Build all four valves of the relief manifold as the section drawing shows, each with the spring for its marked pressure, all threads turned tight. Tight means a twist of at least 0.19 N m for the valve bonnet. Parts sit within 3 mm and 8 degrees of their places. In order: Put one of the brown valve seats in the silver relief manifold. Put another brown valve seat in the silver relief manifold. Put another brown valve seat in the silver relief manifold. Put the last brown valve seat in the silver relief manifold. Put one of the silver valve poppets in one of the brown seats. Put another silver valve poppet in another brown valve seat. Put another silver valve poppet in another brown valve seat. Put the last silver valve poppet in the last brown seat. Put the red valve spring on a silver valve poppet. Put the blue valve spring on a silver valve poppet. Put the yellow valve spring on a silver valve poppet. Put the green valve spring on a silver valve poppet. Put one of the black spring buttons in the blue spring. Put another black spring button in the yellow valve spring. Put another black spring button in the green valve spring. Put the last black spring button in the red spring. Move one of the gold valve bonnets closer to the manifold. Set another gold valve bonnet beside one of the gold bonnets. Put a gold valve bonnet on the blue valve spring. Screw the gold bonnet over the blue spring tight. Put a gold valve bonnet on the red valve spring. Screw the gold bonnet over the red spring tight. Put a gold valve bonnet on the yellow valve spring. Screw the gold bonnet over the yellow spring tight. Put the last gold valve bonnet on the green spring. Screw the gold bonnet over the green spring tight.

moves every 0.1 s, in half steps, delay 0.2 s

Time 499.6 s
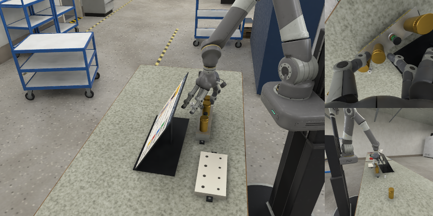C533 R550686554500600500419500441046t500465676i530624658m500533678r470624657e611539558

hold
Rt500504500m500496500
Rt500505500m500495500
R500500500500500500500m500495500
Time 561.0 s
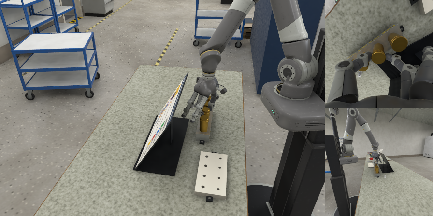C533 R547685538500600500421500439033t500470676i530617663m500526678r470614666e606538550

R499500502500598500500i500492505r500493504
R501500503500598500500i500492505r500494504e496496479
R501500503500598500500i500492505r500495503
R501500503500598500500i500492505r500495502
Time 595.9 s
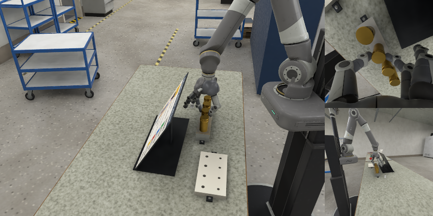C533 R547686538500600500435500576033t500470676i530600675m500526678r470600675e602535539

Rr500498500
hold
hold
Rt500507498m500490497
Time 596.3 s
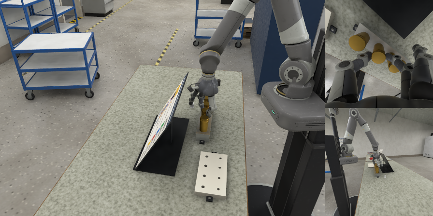C533 R547686539500600500462500593033t500470676i530598675m500526678r470598675e602535537

Rt500499500m500499500r500501500
R499500502500498500500t500498500m500501500
R500500500500492500500t500497500m500503500r500501500
R500500500500460500500t500497500m500504500
R500500500500424500500t500497500m500504500
R500500500500410500500
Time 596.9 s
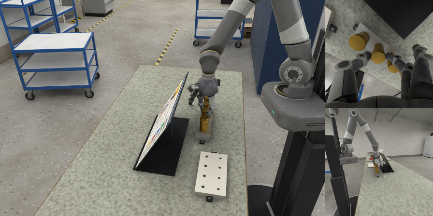C533 R547686539500600500459500591038t500467676i530598675m500528678r470598675e602535537

R498500499500410500500i500513492m500502500r500513493
R499500497500408500500i500519488m500502500r500518489e505504526
R501500498500408500500i500519487r500519487
R502500501500410500500i500514490r500513490
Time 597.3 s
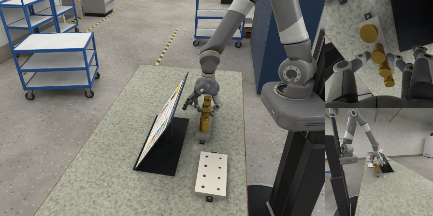C533 R547686539500600500413500549044t500465676i530600674m500532678r470600674e602536540

R500500500500410500500i500509492r500510492
R499500497500410500500i500506495
R501500498500416500500i500504497r500504497e506508529
R502500501501448498500r500502498
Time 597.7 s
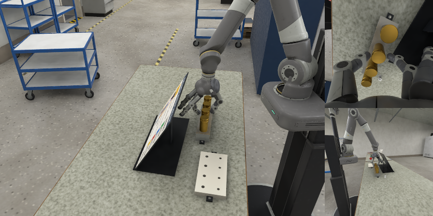C533 R547686538500600500402500480046t500464676i530621661m500533678r470620661e604537546

hold
hold
Ri500502498r500503497
R500500500
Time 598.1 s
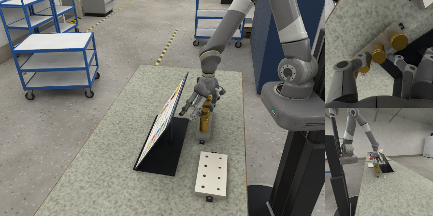C533 R547686538500600500418500443046t500464676i530624658m500533678r470624658e604538550

hold
R498502499
hold
R500500500r500504496
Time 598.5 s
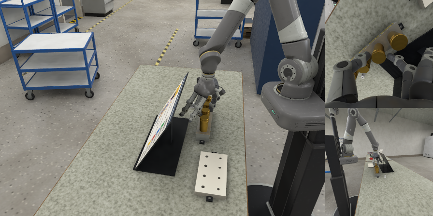C533 R547686538500600500418500443046t500464676i530623659m500533678r470622660e604538550

hold
hold
Rt500505500i500502498m500495500r500503497
hold
Rt500505500m500495500
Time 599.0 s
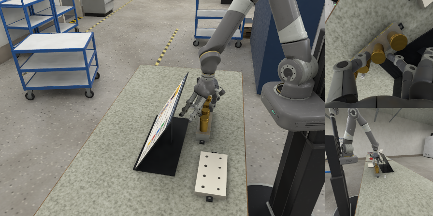C533 R546687538500600500418500443046t500464676i530623659m500533678r470622660e604538550

Rt500501500m500495500
Rt500499500m500495500
Rt500501500m500499500
Rt500507498i500501499m500493497r500502498
Rt500513497i500497502m500485495r500498501
Rt500516495i500494505m500480493r500494505
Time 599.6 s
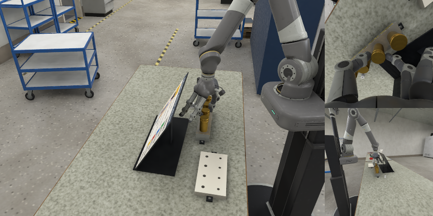C533 R546687538500600500418500443037t500467676i530622660m500528678r470621660e604538550

Ri500492506r500493505
R500500500499520502500i500494504m500480493r500494504
R500498500499558502500i500495503r500496503
R500498500500584500500t500514496i500499501r500499501
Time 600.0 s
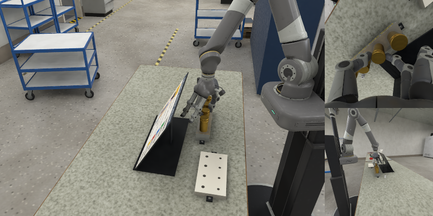C533 R547687538500600500416500445034t500470676i530612667m500526678r470612668e604538550

R500498500500592500500i500502499
R500498500500592500500
R500498500500592500500
R500498500500592500500e498496483
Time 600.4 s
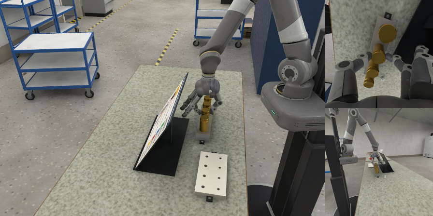C533 R547687538500600500400500505034t500470675i530607671m500526678r470608670e603537545

R502498501500592500500
R502498501500592500500
R502498501500592500500
R502498501500570500500
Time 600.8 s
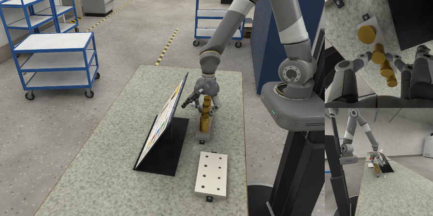C533 R547687538500600500422500563033t500470676i530608670m500526678r470608670e602536540

R502498501500532500500
hold
R500498500500500500500
R501498503
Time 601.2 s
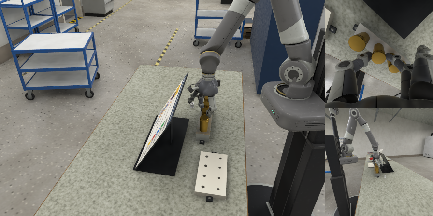C533 R547687538500600500462500593033t500470676i530608670m500526678r470608670e601535537

Rt500507498m500490497
Rt500501500m500500501
R502498501500498500500t500499500m500502500
Rt500498500m500503500
R500500500500478500500t500497499m500504499
R500500500500440500500t500497500
R500500500500416500500t500497500
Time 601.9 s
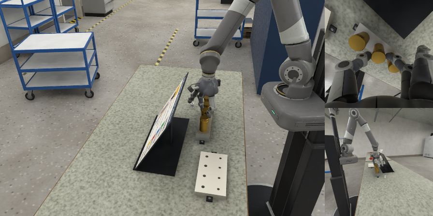C533 R547687539500600500462500592038t500467676i530608670m500529678r470608670e602535537

R498500499500410500500t500499500i500508494m500502500r500508494e504506525
R498500499500410500500t500499500i500507495r500507495
R500500500500410500500i500507494m500502501r500507494
R501500498500410500500i500508493r500508493
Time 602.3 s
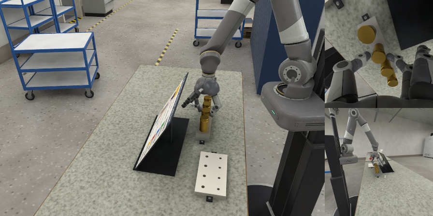C533 R547687538500600500423500564043t500465676i530608670m500531677r470609670e602536540

R501500498500410500500i500505496r500505496
R500500500501410498500
R500500500501410498500e505508531
R498500499500432500500i500505496r500505496
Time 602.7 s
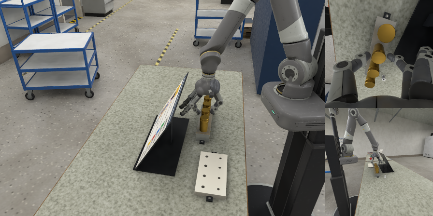C533 R547687538499600500400499491046t500465676i530615665m500534678r470615665e604537545

R500500500500470500500i500505495r500505495
R501500498500494500500
Ri500504496r500504496
hold
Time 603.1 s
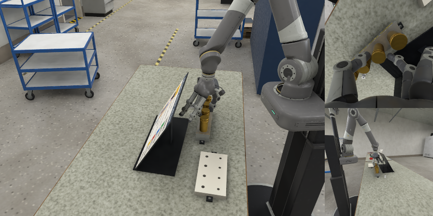C533 R547687538500600500417500445046t500465676i530621660m500534678r470621660e604538549

Rt500505500m500494500r500505496
hold
Rm500494500
Rt500505500m500494500
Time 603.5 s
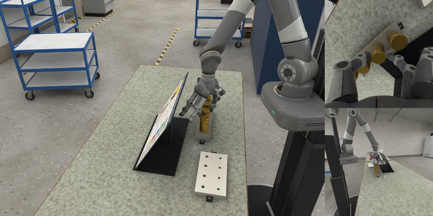C533 R547687538500600500417500445045t500465676i530620661m500533678r470621660e604538549

Rt500499500m500494500
Rt500503499i500504497m500494498
Rt500508497i500501499m500487495r500496503
Rt500514496i500496503m500481493r500493506
R499500502500522500500t500514496i500492506m500480493r500493506
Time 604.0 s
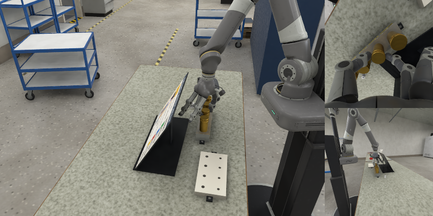C533 R547687538500600500417500445036t500468676i530620661m500527679r470625657e604538549

R499500502500558500500t500514496i500492506m500480493r500492506
R499500502500582500500i500492506r500492506
R501500503500590500500i500492505r500492506
R501500503500592500500i500492505r500492505
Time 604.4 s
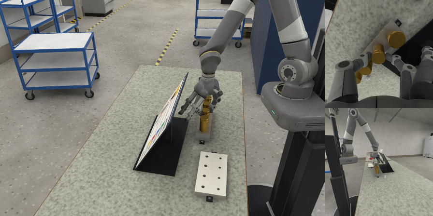C533 R547687538500600500407500464033t500470675i530615664m500526678r470617663e604537548

R501500503500592500500i500492505r500492505
R501498503500590500500i500492505r500492505e498496483
R501500503500590500500i500492505r500492504
R502500504500592500500
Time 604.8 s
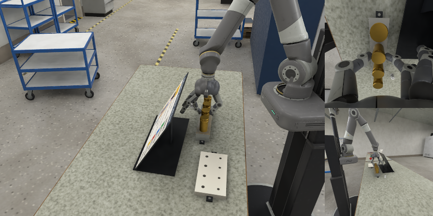C533 R547687538500600500406500533033t500470675i530606670m500526678r470607670e602536542

R502498504500592500500
R503500502500570500500r500495502
R503500502500532500500
hold
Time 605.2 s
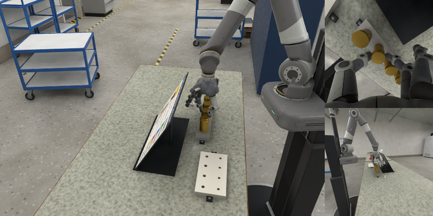C533 R547687538500600500450500587033t500470675i530599675m500526678r470599674e602535538

hold
Rt500510497m500485495
R502500501500496500500t500503499m500495498
R502500501500490500500t500499500m500501500r500501500
R502500501500480500500t500498500m500502500
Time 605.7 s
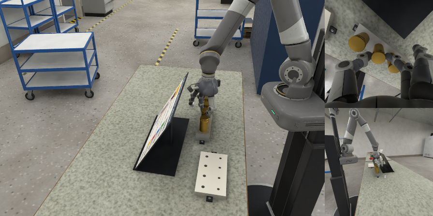C533 R547687539500600500463500593033t500470675i530599675m500526678r470595676e601535537

R502500501501444498500t500497500m500503500
R500500500501408498500t500496500m500504500e505504524
R498500499500394500500r500499500
R498500499500392500500t500499500i500505497m500504500r500505497
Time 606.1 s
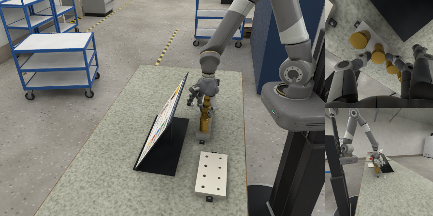C533 R547687539500600500444500583038t500467676i530598675m500528678r470597676e602535538

R499500497500392500500i500514491r500516491
R501500498500394500500i500515490r500520488
R501500498500394500500i500516489r500519488e507508535
R501500498500400500500i500514490r500514490
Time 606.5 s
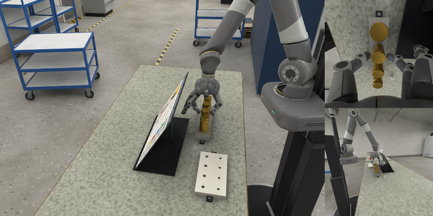C533 R546687538500600500401500514045t500464676i530603673m500533678r470601673e603536543

R500500500500440500500i500511492r500509493
R500500500500480500500r500505496
Ri500502498
Ri500501499
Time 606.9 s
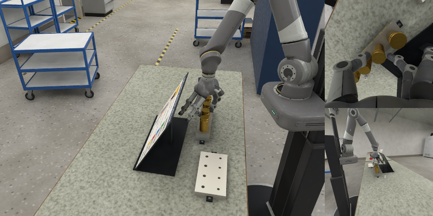C533 R547687538499600500413499451046t500465676i530620661m500533678r470621660e604538549

Rt500504500m500496500
Rm500495500r500502498
Rt500504500m500495500
Rt500504500m500495500
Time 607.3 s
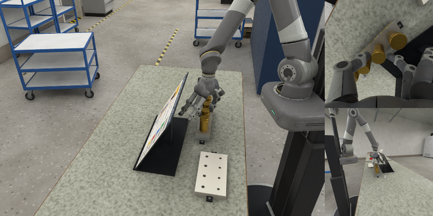C533 R547687538499600500415499448045t500465676i530622659m500533678r470623659e604538549

Rt500499500m500495500
Rt500500501m500499500
Rt500505499i500501499m500492498r500501499
Rt500511497i500497502m500485495r500497502
R500500500500506500500t500515496i500493505m500480493r500493505
R500500500500538500500i500492507r500492506
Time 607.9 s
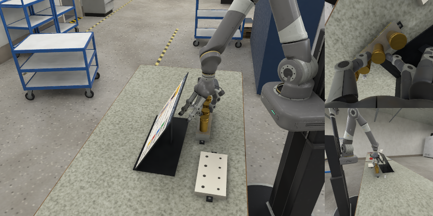C533 R547687538499600500415499448037t500467676i530622659m500528678r470622659e604538549

R499498502500574500500t500514496i500494504m500480493r500494504
R499498502500588500500i500497502r500498502
R499498502500588500500i500496503m500479493
R501498503500588500500i500493504r500502499
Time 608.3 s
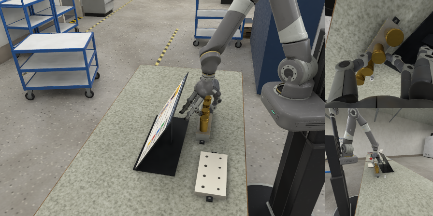C533 R547687538500600500403500475033t500470676i530611668m500526678r470609670e603537546

R501498503500590500500i500495503
R501498503500590500500i500498501e496496486
R501498503500588500500i500497502r500499501
R502498501500588500500
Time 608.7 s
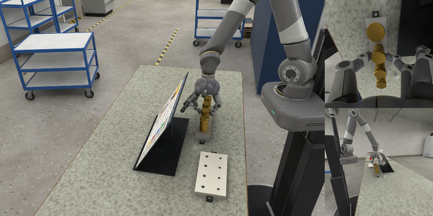C533 R547687538500600500410500543033t500470676i530605672m500526678r470609670e602536541

R501498503500582500500
R501498503500550500500i500499500m500480493
R502498501500516500500
hold
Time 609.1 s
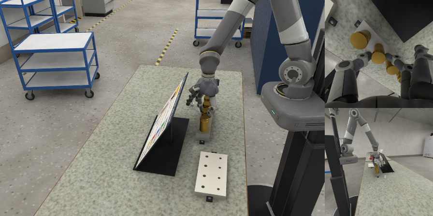C533 R547687539500600500456500590033t500470676i530602674m500526678r470608671e601535537

Ri500498501
Rt500511497m500485495
Rt500504499i500499501m500495499
R502498501500498500500t500499500i500501499m500501500
R502498501500496500500t500498500m500502500
R502500501500488500500t500497500m500503500
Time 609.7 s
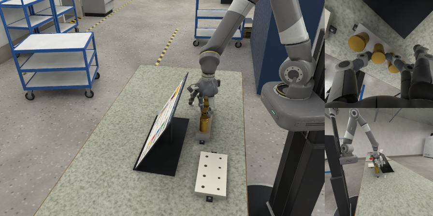C533 R547687539500600500463500593034t500469676i530600674m500526678r470608670e601535537

R500500500500452500500t500496500m500504500
R500500500500412500500t500496500i500512493m500505500r500508494
R500500500500394500500t500498500i500516490r500509494
R499500497500392500500i500516489r500509493e508506530
